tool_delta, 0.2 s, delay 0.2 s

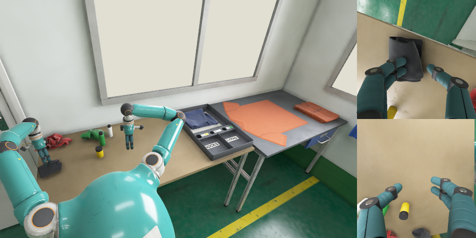R -229 775 870, 0 100 -1, 20 -1 -98, 59, tips 0 -39 145, 12 37 147, -12 38 147. L -705 878 790, 18 97 -19, -68 26 68, 43, tips 0 31 146, 12 -29 147, -12 -29 147. Base. Camera 1727, 5 55 83, 100 -8 0

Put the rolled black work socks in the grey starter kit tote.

R500500500500500500501t500500500i500500500m500500500 L500490479483500500509t500506500i500495500m500495500 B500500500
